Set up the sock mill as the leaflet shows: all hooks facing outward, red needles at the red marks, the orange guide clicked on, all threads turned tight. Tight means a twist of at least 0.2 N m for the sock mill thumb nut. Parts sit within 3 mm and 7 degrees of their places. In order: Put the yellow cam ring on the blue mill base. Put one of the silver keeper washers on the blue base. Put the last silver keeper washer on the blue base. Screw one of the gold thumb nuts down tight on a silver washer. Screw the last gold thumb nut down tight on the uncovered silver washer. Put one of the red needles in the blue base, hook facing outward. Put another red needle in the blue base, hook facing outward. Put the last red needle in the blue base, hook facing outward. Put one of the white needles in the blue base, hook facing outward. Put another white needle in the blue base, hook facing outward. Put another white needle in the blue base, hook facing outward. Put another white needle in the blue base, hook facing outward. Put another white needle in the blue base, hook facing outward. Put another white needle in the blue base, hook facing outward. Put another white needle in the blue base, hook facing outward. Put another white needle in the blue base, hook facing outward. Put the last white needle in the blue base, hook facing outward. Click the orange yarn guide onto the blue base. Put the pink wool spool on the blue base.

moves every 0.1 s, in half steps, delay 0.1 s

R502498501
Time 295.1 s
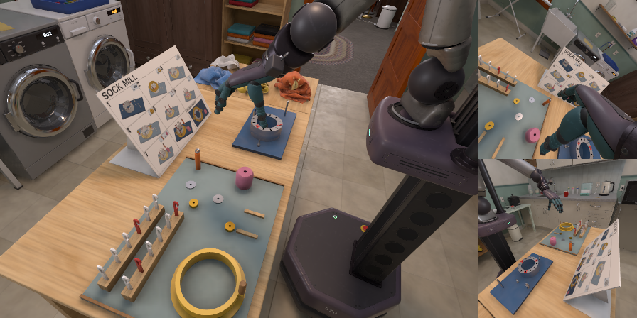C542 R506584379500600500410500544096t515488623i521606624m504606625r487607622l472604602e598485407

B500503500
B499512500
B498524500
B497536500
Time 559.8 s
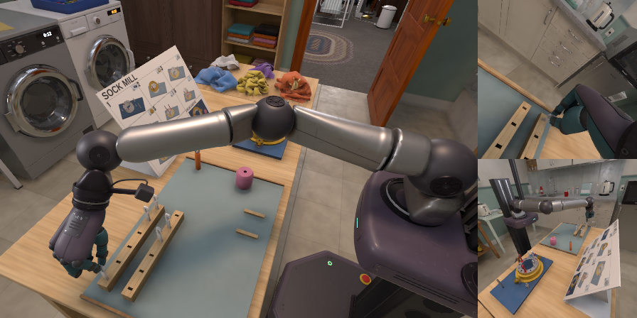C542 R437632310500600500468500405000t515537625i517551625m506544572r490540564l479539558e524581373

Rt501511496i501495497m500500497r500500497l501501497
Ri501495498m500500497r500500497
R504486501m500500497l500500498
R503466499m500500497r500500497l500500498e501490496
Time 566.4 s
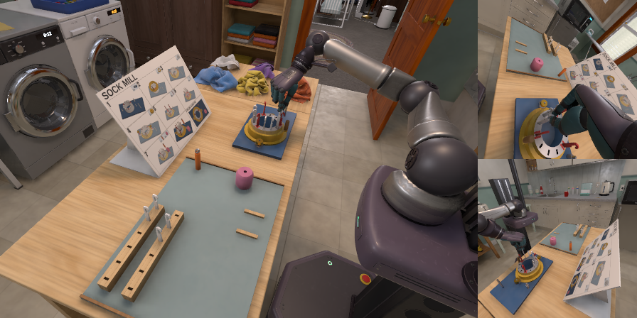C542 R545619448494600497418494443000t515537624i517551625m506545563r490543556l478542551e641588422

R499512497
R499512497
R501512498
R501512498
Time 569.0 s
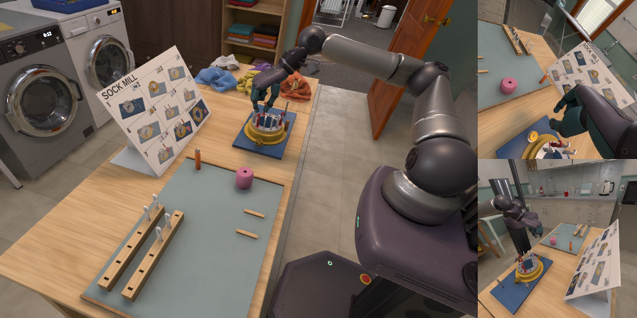C542 R522608425496600500400496491005t515533624i515561625m507544571r490541565l478540558e638569422

R418498410500578500500m500500502e423350479
R420500411500576500500m500500502l501499501e395354472
R421502414500578500500e367370467
R417504412500580500500e343392463
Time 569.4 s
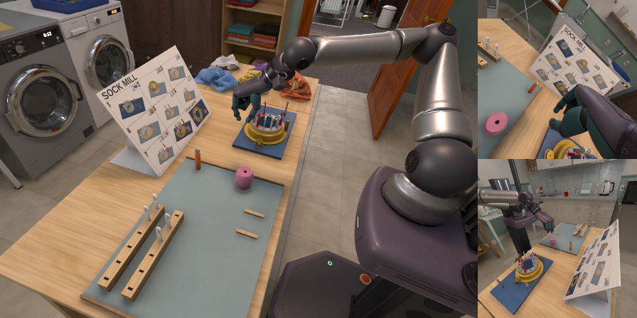C542 R507609410498600501407498537005t515533624i515561626m507544574r490541566l479539560e621544419

R416504411500582500500e322416456
R412504409501584503500e306442447
R411506407501586503500e300468438
R411508407500588500500e299494428
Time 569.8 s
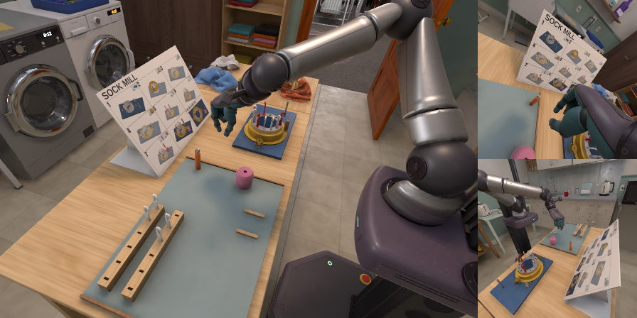C542 R492610395499600502436498577005t515533624i515561626m507544574r490541566l479539560e589532411

R413512407500588500500e303516419
R413514407498588499500e315534410
R415520405498586499500e325552402
R415526405498582499500
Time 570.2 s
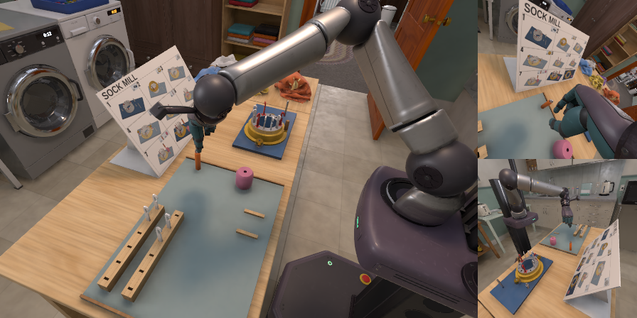C542 R476612380500600501483499599005t515533624i515561626m507544574r490541566l479539560e556537397

R413532404500578500500e354562369
R415540405500568500500e376556352
R416548406500552500500
R431554424499534502500
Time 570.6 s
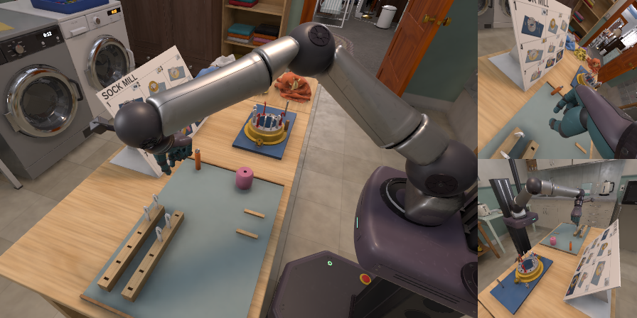C542 R460619364501600500525500597005t515533624i515561626m507544574r490541566l479539560e533548374

R456560451
R480560479501508503500
R495554494
R499538497
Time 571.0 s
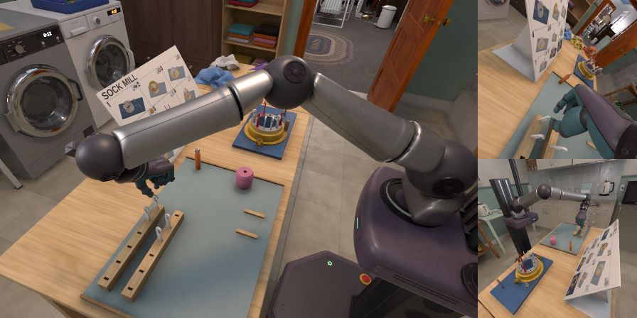C542 R454630357500600500533500594005t515533624i515561626m507544574r490541566l479539560e526557365

R503520499
hold
hold
hold
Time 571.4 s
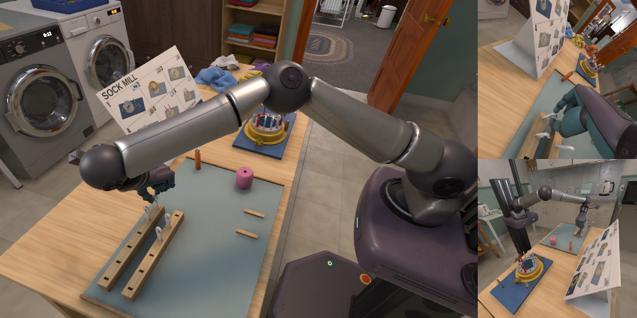C542 R454633357500600500533500594005t515533624i515561626m507544574r490541566l479539560e526558365

R502498501
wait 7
R505500503
hold
hold
hold
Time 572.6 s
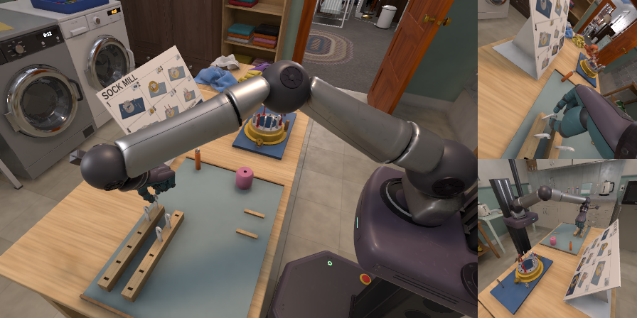C542 R454633357500600500533500594005t515533624i515561626m507544574r490541566l479539560e526558365

R502498501
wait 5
Rt500505500i501494500
hold
Rt500505500i501494500
Rt500505500i501494499
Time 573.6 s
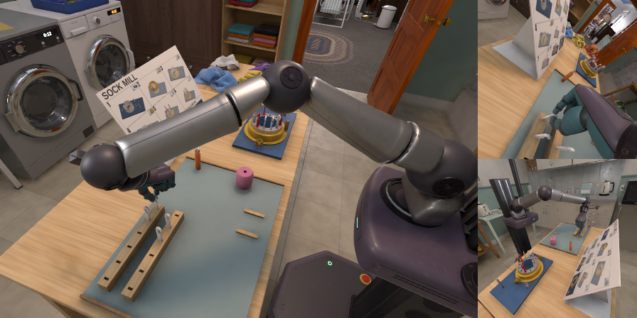C542 R454633357500600500533500594000t515537624i516556626m507544574r490541566l479539560e526558365

Rt500504500
Rt500502499i500497499
Rt501506497i501493497m500500499r500500498l500500499
Rt501509496i502490496m500500497r500500497l500500497
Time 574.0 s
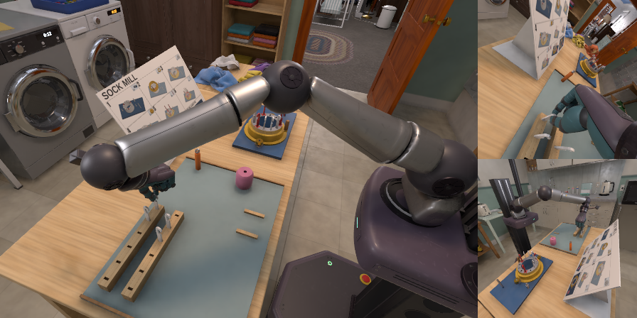C542 R454633357500600500533500594000t515538624i516554626m507544574r490541566l479539559e526558365

Rl501500497
Ri501492497m500500497r500500497
R502486501m500500497r500500497l501501497
R502466501m500500497
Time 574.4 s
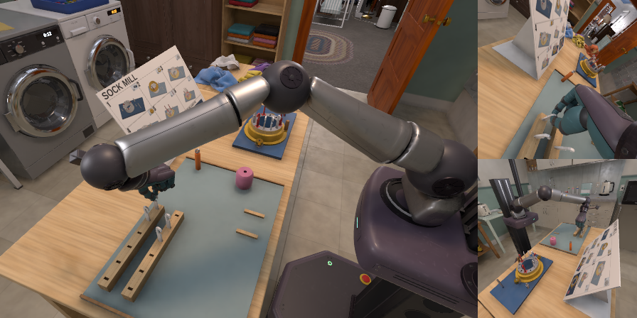C542 R454632357500600500533500594000t515539624i516553625m507544570r490540562l480539556e526558365

R508440506m500500497r500500497e510474507
R515422513m500500497r500500497l500500498e520452509
R534410535500498500500e537426523
R556402560500496500500m500500497r499501497l500500498e559408545
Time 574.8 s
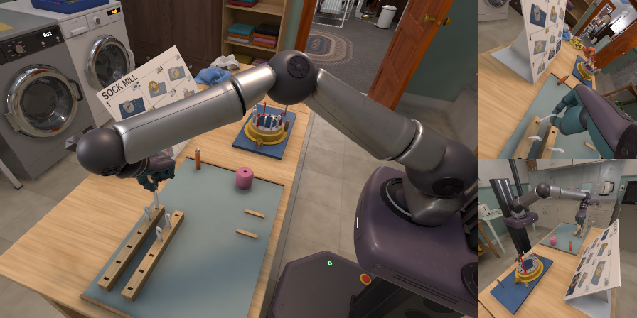C542 R456621360500600500533500595000t515539624i516553625m507544566r491540559l479540553e529550367

R578402585500494500500e582402568
R589406600500492500500e598404577
R598414605501488498500m500501498r500501499l500501499e608408572
R600420609501486498500e617412563
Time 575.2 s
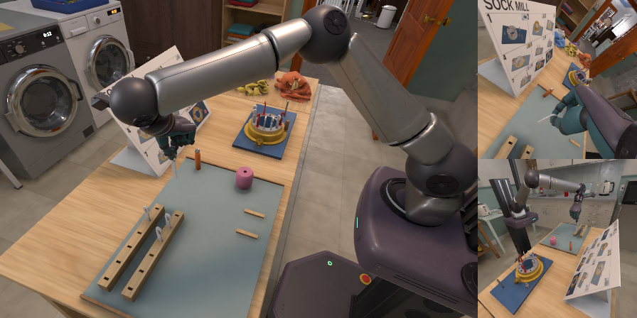C542 R471605375499600501528500596000t515539624i516553625m507544564r490541557l479540552e546532379

R603426612502486497500e626418552
R605430613501486498500r500501499l500501499e632426541
R606434614503486499500e635432529
R605438615503486499500e637438516
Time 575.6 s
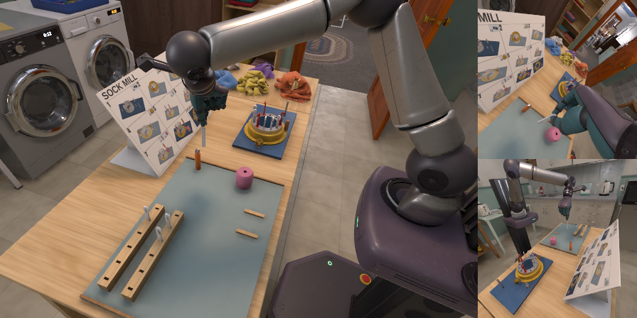C542 R488592394500600502520499598000t515539624i516553625m507545563r490542556l478541551e569518387

R607444617503486499500e636444503
R608450618503486499500e632450491
R610458619503486499500e627458480
R612464620504486498500e620464473
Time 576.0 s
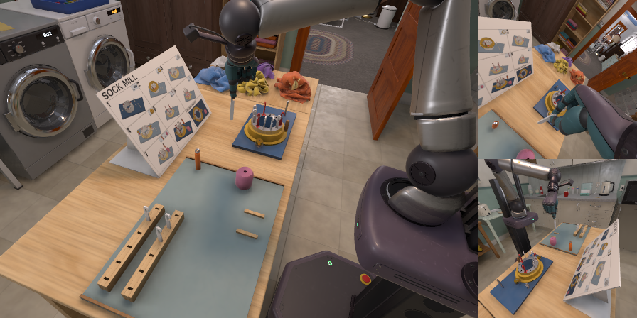C542 R507584415500600503511497599000t515539624i516553625m507545563r490542556l478542551e593509386

R612472620504486498500e610474471
R613480621503486499500e601482472
R612494623503486499500e591492480
R612508623503484499500e583500492
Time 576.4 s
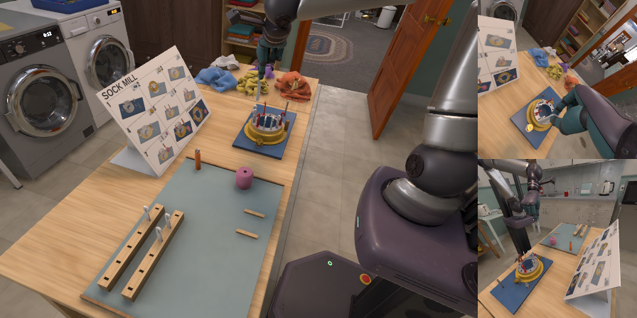C542 R526580436500600504502496600000t515539624i516553625m507545563r490542556l478542551e611506381

R607530617503486499500e573512506
R601556608502488501500e565522522
R586588590502490501500e549530538
R568614571502492501500e532536553
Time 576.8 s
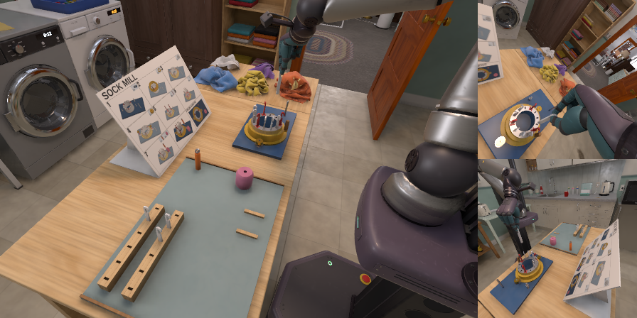C542 R542586453500600505495495600000t515539624i516553625m507545563r490542556l478542551e620508383

R543624547503494499500e514538558
R523618523e499536555
R507598507
R503576499
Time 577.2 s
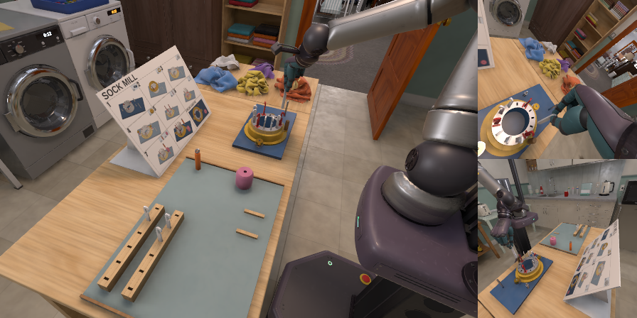C542 R550609461500600506491494599000t515539624i516553625m507545563r490542556l478542551e623515394

R499552497
hold
hold
R501500498
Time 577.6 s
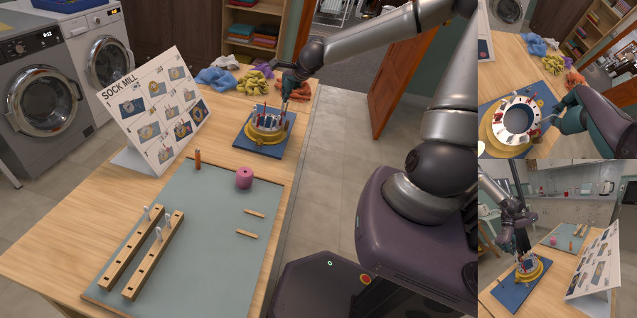C542 R550616461500600506492494599000t515539624i516553625m507545563r490542556l478542551e622517397

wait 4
R499498497
hold
hold
hold
R502500497499500502500
hold
hold
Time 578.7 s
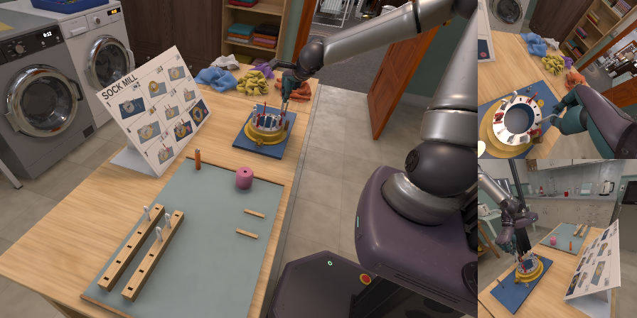C542 R550616461499600506492494599000t515539624i516553625m507545563r490542556l478542551e622517397

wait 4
R502504501499498502500
R502508501498494503500
R504508501
R503506499
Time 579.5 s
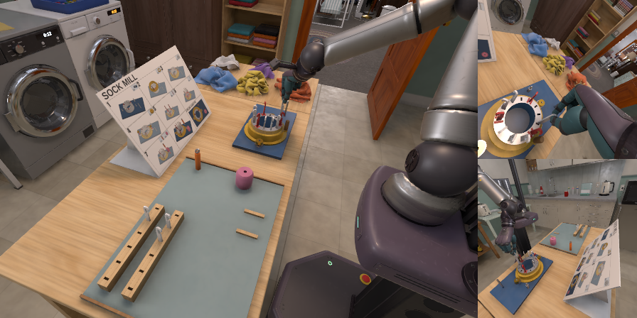C542 R550617461498600505490495599000t515539624i516553625m507545563r490542556l478542551e623518398

hold
hold
hold
hold
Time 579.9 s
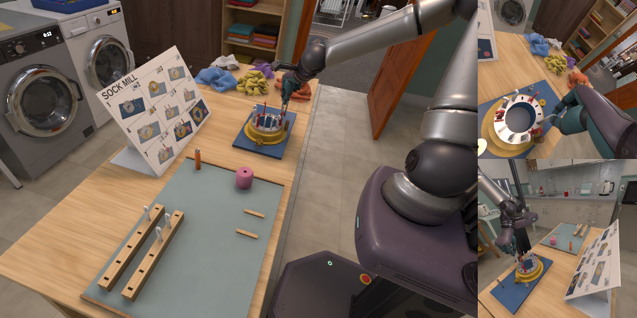C542 R550617461498600505489495599000t515539624i516553625m507545563r490542556l478542551e623518398

hold
R501500498
R501502498499498502500
R501506498
R501508498
R501510498
R501512498
